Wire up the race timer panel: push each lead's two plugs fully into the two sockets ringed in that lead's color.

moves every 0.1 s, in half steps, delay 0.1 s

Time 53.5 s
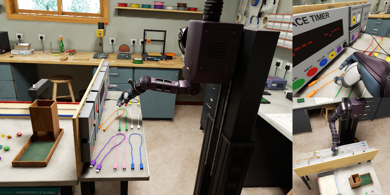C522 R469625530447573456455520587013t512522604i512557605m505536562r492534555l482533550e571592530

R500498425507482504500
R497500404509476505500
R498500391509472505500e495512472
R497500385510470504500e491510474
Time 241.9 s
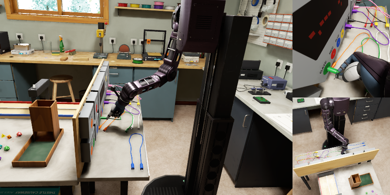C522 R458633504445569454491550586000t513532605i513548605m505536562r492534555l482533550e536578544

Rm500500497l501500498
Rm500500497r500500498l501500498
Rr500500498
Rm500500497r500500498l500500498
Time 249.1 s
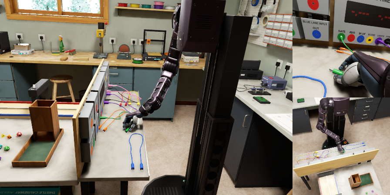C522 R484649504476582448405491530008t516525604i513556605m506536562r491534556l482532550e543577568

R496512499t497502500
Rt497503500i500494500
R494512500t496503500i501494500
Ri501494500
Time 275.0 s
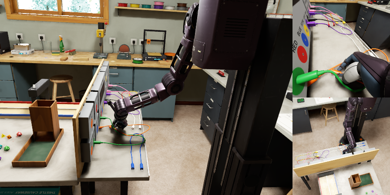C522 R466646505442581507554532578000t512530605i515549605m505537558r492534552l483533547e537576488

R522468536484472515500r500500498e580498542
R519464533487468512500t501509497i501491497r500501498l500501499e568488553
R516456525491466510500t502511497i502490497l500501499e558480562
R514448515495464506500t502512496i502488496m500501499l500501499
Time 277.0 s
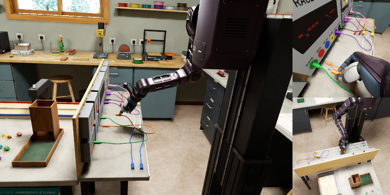C522 R474627505448576460486539591002t512529605i513549606m506538555r491535548l482535544e564567515

R507498458513462503500
R507500458513464503500
R506506457513464503500
R503512454516464503500
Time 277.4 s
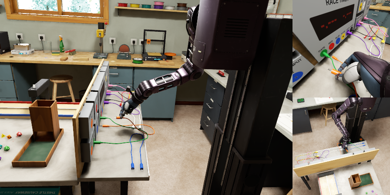C522 R476627497457578455462530588002t512529605i513549606m506538555r491535548l482535544e564566518

R500518455517466505500
R497526452519468509500
R495532448519468509500
R495538445520468510500e487518470
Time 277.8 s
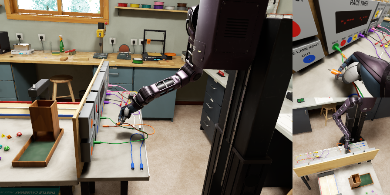C522 R476631488464582456441517579002t512529605i513549606m506538555r491535548l482535544e563567516

R495540445520468510500
R494542447520470510500
R494542449519472509500
R498542460515480508500
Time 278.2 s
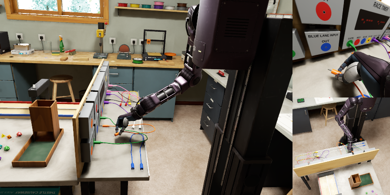C522 R475640478468586461425502566002t512529605i513549606m506538555r491535548l482535544e561571508

R498540475509488505500
R501532487
R500524494
R499514499
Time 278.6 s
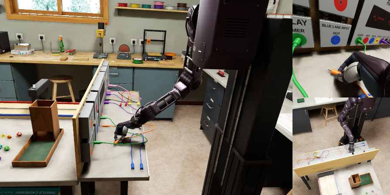C522 R475647473468587463420496560002t512529605i513549606m506538555r491535548l482535544e559575501

R500506497
R500502497501500499500
hold
hold
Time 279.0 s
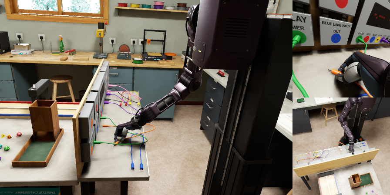C522 R475648473468587463420496560002t512529605i513549606m506538555r491535548l482535544e559575499

Rt501511497i501491497
Rt502512496i502489496m500500499r500501500l500500499
R500500500t501506498i501494498
R500498500t500499500i500500501m500500501r500499500l500500501
R499492499t500497500i500502500m500500501r500499500l500500501
R500484497t500496500i500504500
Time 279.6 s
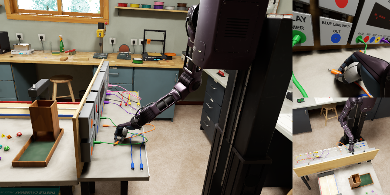C522 R475648473469588463420497560003t512529605i513550606m506538554r491535548l481535544e559575500

R500468500499502501500t500493500i499507499m500500501r500500501l500500501e504490525
R502448504496506502500t500495500i499505500m500500502r500498502
R502426513492512503500m500498504r500499505l501498503
R503414518489518503500t501500500
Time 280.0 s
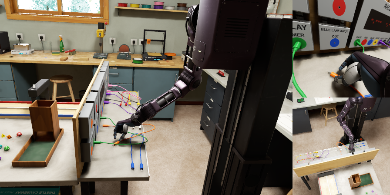C522 R475642474467587463421497562012t512523605i513556606m506538556r491534549l481535545e560573504

R498420533488526505500m500501503l500500502
R490442553489534503500m499501503r500500502l500500502e518488522
R484466572493538502500m500500502e508492515
R481484582496540502500m500500502r500500502e500498506
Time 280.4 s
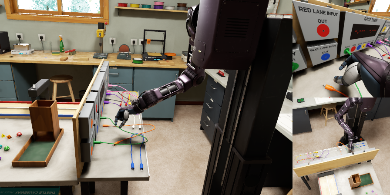C522 R474627481459583462433500574012t513523605i512556606m506537560r491534554l481533548e565570510

R480490586496540502500m500500501l501500501
R480494586496542502500
R478494585497542500500
R478494585497542500500e479504497
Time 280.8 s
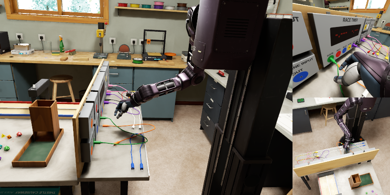C522 R471624496450582471452503588012t513523605i512556606m505537562r491533555l482533549e565570510

R476504575497538500500
R472522555499532501500
R471540533500524503500
R471550509500514503500
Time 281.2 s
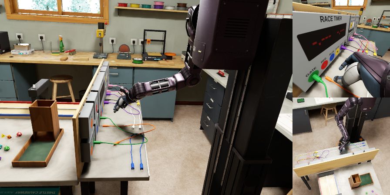C522 R465625514443581484480505598012t513523605i512556606m505537562r491534555l482533550e560572508

R474556496502510504500
R475558492503508503500
R478552494503508503500
R483538495
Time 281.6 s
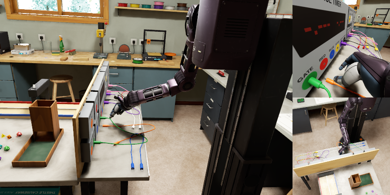C522 R460636515440579490489504599012t513523605i512556606m505537562r491534555l482533550e551575499

R488524495
R496512496500502500500
hold
hold
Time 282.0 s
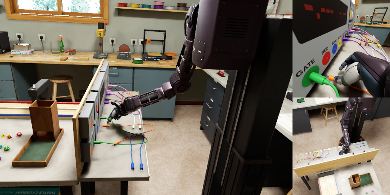C522 R457642514439579491491504600012t513523605i512556606m505537562r491534555l482533550e546576495

hold
R497504495504500501500
R495508490510502501500
R492514485514504502500
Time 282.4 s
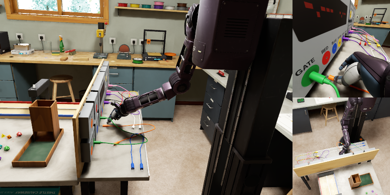C522 R457643514439579493491502600012t513523605i512556606m505537562r491534555l482533550e545576494

R491518484516506500500
R491522486511504502500
R493522493
R494520498
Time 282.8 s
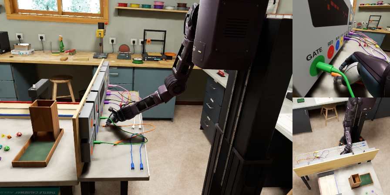C522 R455647512438578502494493600012t513523605i512556606m505537562r491534555l482533550e539577488

R496516499
hold
Rt498500500
Rt496499500
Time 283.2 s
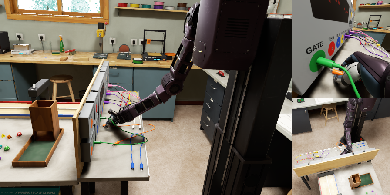C522 R454649512437578502494493600010t516524605i512556606m505537562r491534555l482533550e535576487

hold
Rt495498500
R500508500t497504500i501493500
R500510500
R500512500t497504500i501492499
Rt497505500i501491499
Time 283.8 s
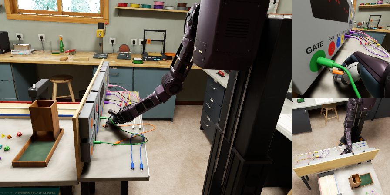C522 R454649512437578502494493600007t516526605i513553606m505537562r491534555l482533550e535576487

R500512500t496505500
Rt496506500i501491499
R501508501498500496500t496504499i500493498
R506500505496498496500t496509496i501487495m500500499r500500499l500500499
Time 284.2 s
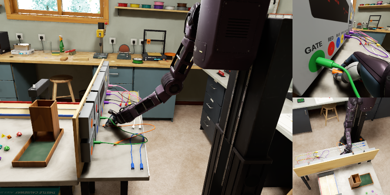C522 R454649512437578502494493600003t517528606i514550607m505537562r491534555l482533550e535576487

R515486513493498496500t497515494i502482493m500500497r500500497l500500498
R525470517490496499500t499518493i503483493e559504539
R535446518489494501500t500516495i502487495m500500497l501500498e577498555
R545424513487490499500t501516494i503485494m500500497r500500498l501500498
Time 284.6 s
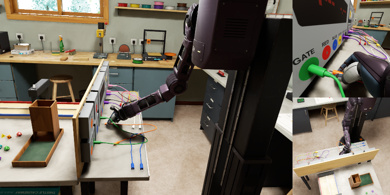C522 R457645515438579497492498600002t515528605i514548606m505537559r491533553l482533548e542577491

R552414501486484498500t501517494i503484494r500500498
R560414484486480498500i503484493m500500497r500500498l500500498
R561434455487474497500t501516494i501483493r500500498l500500498
R557460427487470497500e565472541
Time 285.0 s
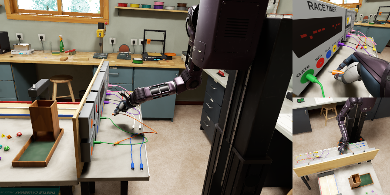C522 R468629514441578482482508598002t514529605i517548606m505537556r492533551l482533546e561573504

R550482405487470497500t503516494m500500498r500501498l500501498e548480521
R545494395487472497500e537490503
R536498393484482497500e527504481
R526500389480496496500e516518458
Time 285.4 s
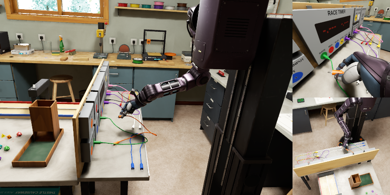C522 R479625495448578465463517591001t515529604i519548606m505537554r492534549l482534543e571569509

R514502384477508493500t504511496i497487494m500501499r500501499l500501499e505526435
R509502382475514492500t502507498i496491496e499528419
R506502385475516492500i497491497m500500501l500501500e497524419
R507504383475516492500t500509498i499492498r500501500l500500501e485520439
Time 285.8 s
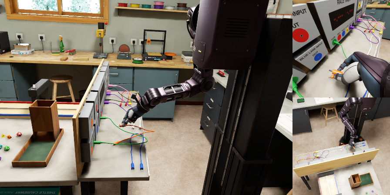C522 R482625472449574455469533589003t516528605i514548606m505538553r492535548l482535543e574574497

R506504385475516492500i501492498e472516456
R506506385477516493500e476514446
R497508395478516494500t501509497i502490496e479514430
R479514409484514497500t500508498i501491497e471512424
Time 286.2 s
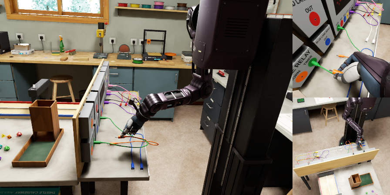C522 R483626449447568450482549585002t516528605i513549606m505537554r492536548l482535544e570577485

R460520430491514498500r500500501e458508430
R446524449497512500500e444504445
R444522466500508503500t501510497i502490497e435504471
R445518478501506501500t501511496i502488496r500500499e435502485
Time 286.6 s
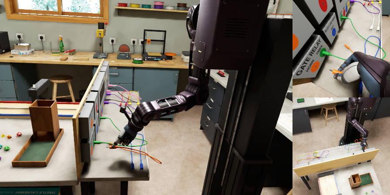C522 R475630436443566451490554584002t516528605i513549606m505537554r492536549l482535544e562579471

R454512489501504501500t501513495i502487495m500500499e448500489
R467504492t501514495i503485494l500500499e464498489
R480500496t500512496i502487495r500501499
R489500498t499507498i501492498
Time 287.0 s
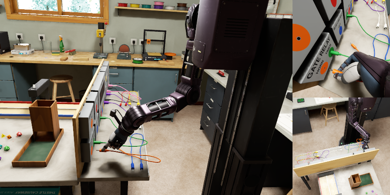C522 R466632434441565453491553584002t517529605i514549606m505537554r492536548l481535543e551579468

Ri500491497l501500500
R499500499m500500501r500499501l501500501
hold
hold
